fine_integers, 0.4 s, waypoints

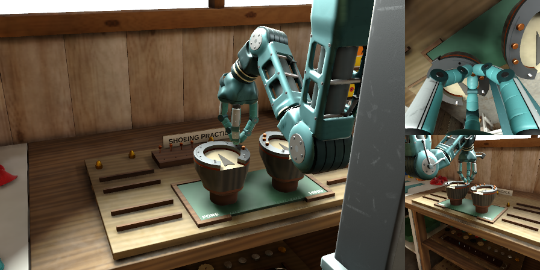R 393 7 1035, 0 0 -100, -89 -46 0, 3, tips 0 -8 152, 8 5 152, -10 6 152. Base. Camera -417 442 1417, 85 -36 -38, -39 -92 0
39305,690,103521,-26805,16373,-63,267,0,-771,15181,816,471,15187,-1019,588,15155,0,0,0

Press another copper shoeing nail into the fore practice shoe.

39329,696,103652,-26823,16378,-23,752,0,-1074,15222,960,597,15207,-1177,722,15185,22,0,1
